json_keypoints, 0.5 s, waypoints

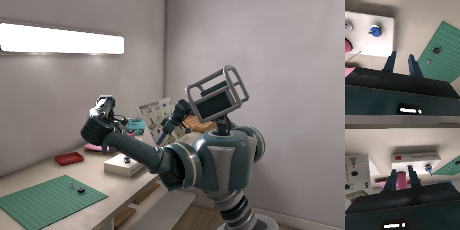R 367 44 133, 42 33 -85, -62 78 0, 31. L 404 305 135, 0 -1 -100, -33 94 -1, 33. Base. Camera -648 864 553, 73 -65 -21, -66 -75 3
{"right": {"points": [317.2, 4.5, 234.5, 382.9, 23.9, 132.8, 351.4, 63.5, 132.7]}, "left": {"points": [404.6, 306.0, 255.0, 395.6, 330.3, 134.9, 413.2, 280.0, 135.2]}, "base": [0.0, 0.0, 0.000]}

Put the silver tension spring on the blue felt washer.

{"right": {"points": [317.3, 4.6, 235.0, 383.1, 24.0, 133.3, 351.6, 63.6, 133.1]}, "left": {"points": [411.9, 435.6, 218.5, 403.0, 460.8, 98.5, 421.0, 410.7, 98.4]}, "base": [0.1, 0.2, -0.001]}
